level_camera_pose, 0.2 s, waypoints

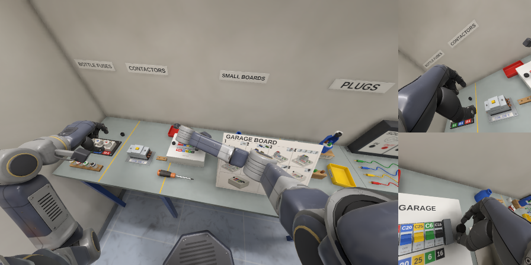R 20 624 463, 4 100 2, 70 -4 71, 13, tips 16 28 124, 17 66 126, 7 45 63, -10 43 56, -22 42 51. L -345 378 307, 0 92 39, 0 39 -92, 32, tips 15 -15 125, 15 -78 126, 7 -44 74, -10 -40 66, -22 -39 59. Base. Camera 724, 0 74 67, 100 0 0
R505656366504600502570496571013t500500500i500500500m500500500r500500500l500500500 L414594327500592539500539408032t500500500i500500500m500500500r500500500l500500500 B500500500

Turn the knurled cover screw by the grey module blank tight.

R505656365501600504508496600014t499500500i498500499m500499509r500496506l501497506 L414594327500592538499538408032l501500500
